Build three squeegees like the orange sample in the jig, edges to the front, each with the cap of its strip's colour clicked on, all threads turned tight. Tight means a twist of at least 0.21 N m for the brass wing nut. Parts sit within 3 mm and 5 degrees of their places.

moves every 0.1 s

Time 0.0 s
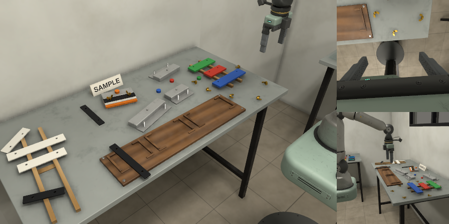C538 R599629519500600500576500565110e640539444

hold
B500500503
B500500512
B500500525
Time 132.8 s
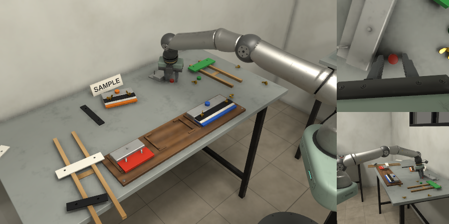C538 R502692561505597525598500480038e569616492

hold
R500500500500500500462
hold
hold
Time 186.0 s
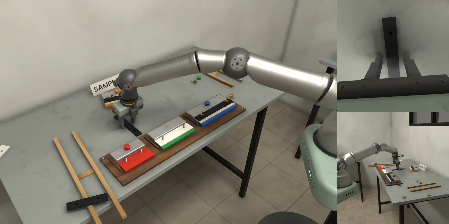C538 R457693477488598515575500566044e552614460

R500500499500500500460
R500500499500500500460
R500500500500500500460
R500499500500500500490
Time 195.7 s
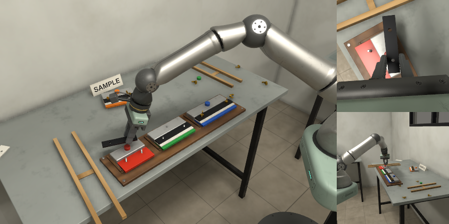C538 R463676438467594490470500595025e565590469

R519495555e523492532
R518498551e521496529
R516502546
R512507535
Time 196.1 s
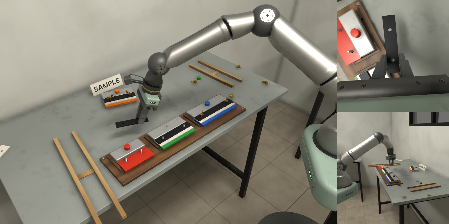C538 R472675464467594490470500595025e575588482

R508511524
R506514516
R504516513
R503517508
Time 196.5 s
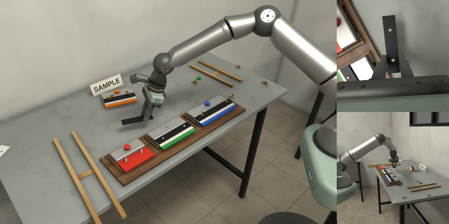C538 R475680472467594490470500595025e577591487

R502518505
R501518504
R501518502
R501516501
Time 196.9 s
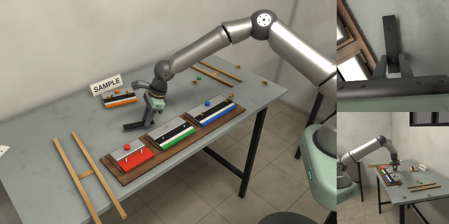C538 R475689474468594490470500595025e576594488

R500511500
R500506500
R500502500
hold
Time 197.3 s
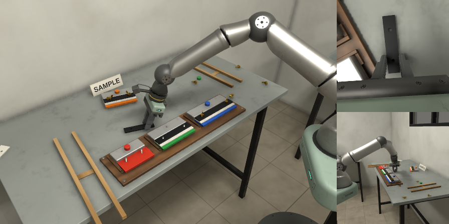C538 R475692474467594490470500595025e575596488

hold
R500500500500500500514
hold
hold
hold
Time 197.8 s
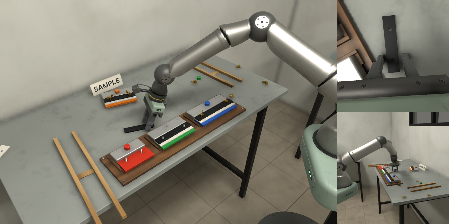C538 R475692474467594490470500595039e575596488

R500496500
R500490500
R500480496500502501500e505489499
R499469489500504502500
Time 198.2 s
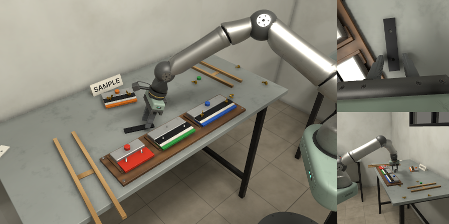C538 R475688474467594490471500596039e576593488

R496467475499509503500
R493478458498515505500
R492489447499519507491
R492495443500521508500
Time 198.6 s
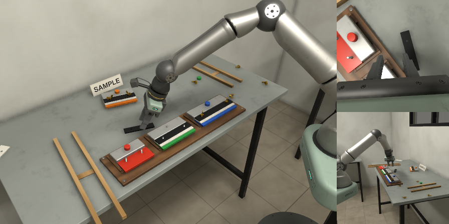C538 R473678457458591497492500600035e575580473

R492498442500521509500e486475427
R493500445500521508500e488482423
R494499447501521508500e490490423
R493498444502521508500e493498424
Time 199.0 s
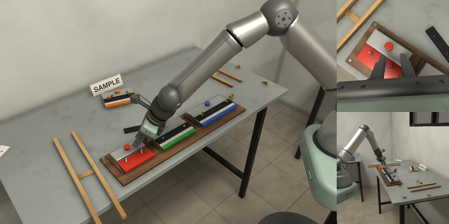C538 R470677433449585513523500597030e570571441

R493498442503522508500e494507426
R493499441504523508500e494515433
R494500442504523508500
R494500443505522508500
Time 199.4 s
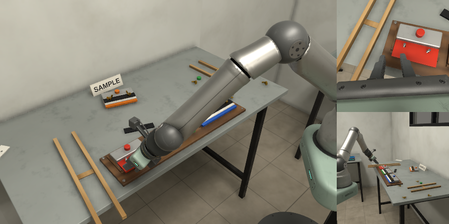C538 R466676407447577535555500584030e567577411

R494499443505521507500
R495499446505520506500
R497501452505519505500
R498506462505515504500
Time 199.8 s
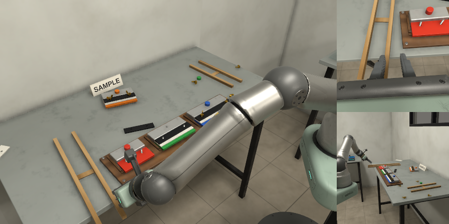C538 R464676384454569556578500563030e563597390

R498509474504510503500
R499511487502505501500
R500510496
hold
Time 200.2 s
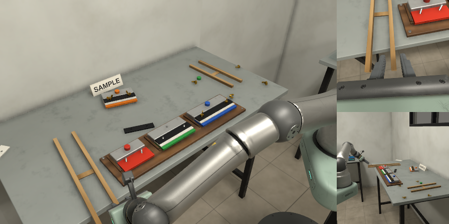C538 R464681376459566563584500555030e561611383

hold
hold
R499500500
hold
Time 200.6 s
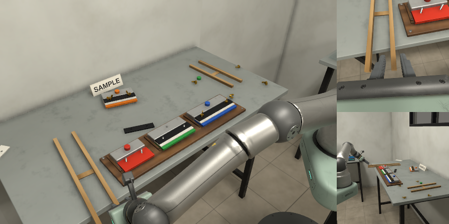C538 R464681376459566563583500555030e561611383

R500500500
R501502500
R501507500
R500513500
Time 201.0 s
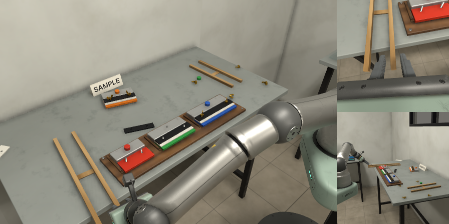C538 R464683376459566563583500555030e561612383

R500518500
R501520500
R501515500
R500510500
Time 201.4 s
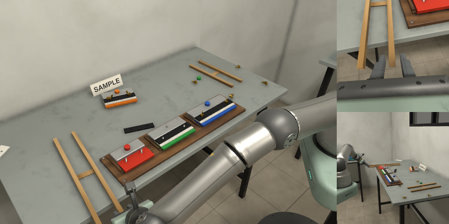C538 R464690376459566563583500555030e560616382

hold
hold
R500499500500500501470
hold
